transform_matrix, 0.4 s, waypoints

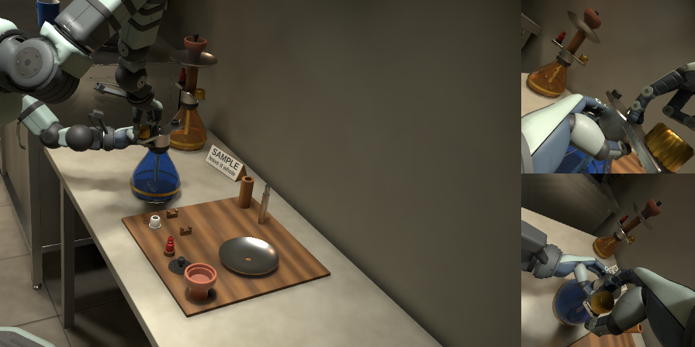R 410 -227 201, 0 0 -100, 100 2 0, 56, tips 13 5 104, 20 73 105, 5 74 105, -8 33 55. L 468 -235 156, -1 -100 0, -100 1 -1, 50, tips 13 -7 104, 18 -69 105, 4 -69 105, -9 -67 102. Base. Camera -751 -937 834, 84 28 -46, 39 -91 15
right matrix: -0.024 1.000 -0.004 0.410 1.000 0.024 0.001 -0.227 0.002 -0.004 -1.000 0.201; gripper: 0.056; thumb: 0.013 0.005 0.104; index: 0.020 0.073 0.105; middle: 0.005 0.074 0.105; ring: -0.008 0.033 0.055
left matrix: -0.012 -1.000 -0.010 0.468 0.005 0.010 -1.000 -0.235 1.000 -0.012 0.005 0.156; gripper: 0.050; thumb: 0.013 -0.007 0.104; index: 0.018 -0.069 0.105; middle: 0.004 -0.069 0.105; ring: -0.009 -0.067 0.102
base: 0.000 0.000 0.000

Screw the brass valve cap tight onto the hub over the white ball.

right matrix: -0.658 0.753 -0.001 0.410 0.753 0.658 -0.002 -0.226 -0.001 -0.002 -1.000 0.200; gripper: 0.052; thumb: 0.013 0.009 0.105; index: 0.020 0.071 0.105; middle: 0.005 0.072 0.106; ring: -0.008 0.034 0.055
left matrix: -0.002 -1.000 -0.010 0.468 -0.006 0.010 -1.000 -0.234 1.000 -0.002 -0.006 0.150; gripper: 0.035; thumb: 0.014 -0.044 0.095; index: 0.016 -0.050 0.102; middle: 0.003 -0.058 0.102; ring: -0.009 -0.062 0.101
